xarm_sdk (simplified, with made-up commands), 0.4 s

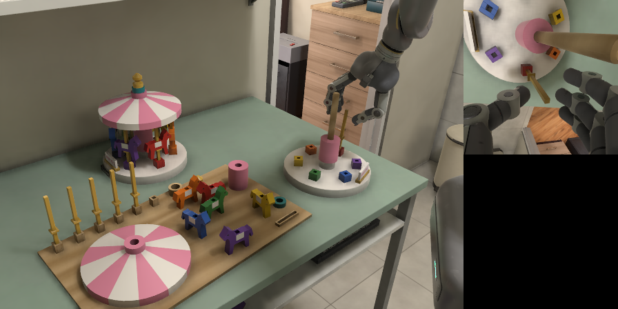R 339 -530 157, 36 -11 -93, 89 -24 38, 35, tips 0 -27 175, 30 39 178, 0 31 178, -30 39 178. Base. Camera 273 569 635, 29 -82 -50, -94 -34 1
arm.set_servo_cartesian([339.3, -530.1, 157.2, 157.8, 0.6, 74.8])
arm.set_gripper_position(193)
arm.move_thumb(0.0, -26.9, 174.6)
arm.move_index(30.3, 38.7, 178.1)
arm.move_middle(0.0, 31.0, 178.4)
arm.move_ring(-30.3, 39.4, 178.1)
base.move(0.0, 0.0, 0.0)

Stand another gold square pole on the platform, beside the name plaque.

arm.set_servo_cartesian([346.5, -524.5, 220.0, 158.4, 0.5, 74.7])
arm.set_gripper_position(212)
arm.move_thumb(0.0, -31.9, 175.7)
arm.move_index(30.3, 29.8, 178.3)
arm.move_middle(0.0, 30.0, 178.6)
arm.move_ring(-30.3, 30.6, 178.3)
